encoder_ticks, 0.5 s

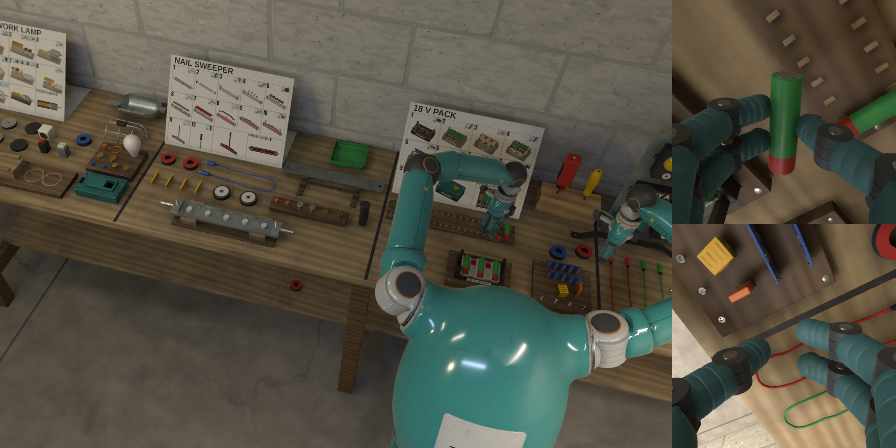R joints 100 89 -63 115 -73 96 -105, 424 -300 166, 0 0 -100, 91 -41 0, 15, tips 0 -17 145, 12 16 147, -12 16 147. L joints 124 34 -101 80 -66 72 26, 519 -5 72, 0 -1 -100, 78 -63 0, 14, tips 0 16 145, 12 -15 147, -12 -15 147. Torso joints 437. Base. Camera -785 262 1485, 64 11 -76, 23 -97 6
3182,3066,1333,3359,1215,3141,856,15,0,-17,145,12,16,147,-12,16,147,3463,2436,902,2955,1292,2869,2348,14,0,16,145,12,-15,147,-12,-15,147,437,0,0,2048

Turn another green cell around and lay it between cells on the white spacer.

3181,3065,1332,3359,1214,3140,856,15,0,-17,145,12,15,147,-12,15,147,3554,2495,806,3155,1333,2765,3109,0,0,8,143,12,-10,145,-12,-9,145,438,0,0,2048
